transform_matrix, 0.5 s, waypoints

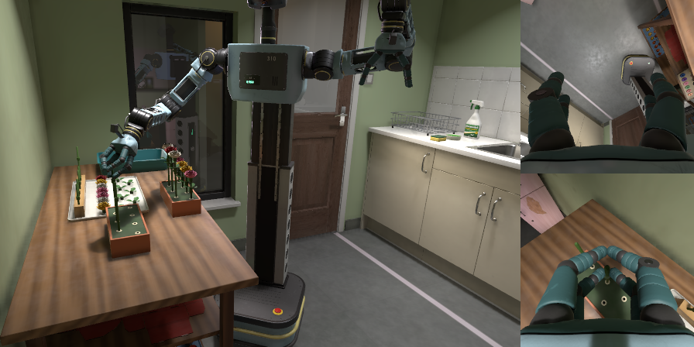R 615 -360 240, 76 -5 -65, -7 -100 0, 0, tips 19 -7 131, 19 7 130, -19 9 132, -19 -10 132. L 406 450 547, 0 0 -100, 0 -100 0, 112, tips 19 66 131, 19 -66 131, -19 -66 131, -19 66 131. Base. Camera 1543 379 578, -93 -24 -29, -26 96 3
right matrix: 0.647 -0.074 0.759 0.615 -0.050 -0.997 -0.055 -0.360 0.761 -0.003 -0.649 0.240; gripper: 0.000; thumb: 0.019 -0.007 0.131; index: 0.019 0.007 0.130; middle: -0.019 0.009 0.132; ring: -0.019 -0.010 0.132
left matrix: 1.000 0.000 -0.002 0.406 0.000 -1.000 0.000 0.450 -0.002 0.000 -1.000 0.547; gripper: 0.112; thumb: 0.019 0.066 0.131; index: 0.019 -0.066 0.131; middle: -0.019 -0.066 0.131; ring: -0.019 0.066 0.131
base: 0.000 0.000 0.000

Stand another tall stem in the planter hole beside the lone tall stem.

right matrix: 0.645 -0.074 0.760 0.615 -0.050 -0.997 -0.055 -0.358 0.762 -0.002 -0.647 0.212; thumb: 0.019 -0.006 0.130; index: 0.019 0.005 0.131; middle: -0.019 0.003 0.130; ring: -0.019 -0.003 0.130
left matrix: 1.000 0.000 -0.001 0.406 0.000 -1.000 0.001 0.450 -0.001 -0.001 -1.000 0.547
